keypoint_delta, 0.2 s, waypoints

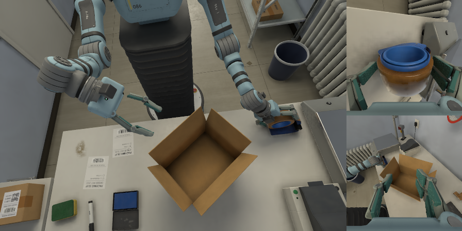R -115 433 190, 76 61 -24, -37 9 -93, 58. L 371 791 312, 68 72 -9, 73 -68 5, 120. Camera 844, -11 90 41, 99 12 0

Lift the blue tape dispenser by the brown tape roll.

R500500500 L498498500471528498529473502
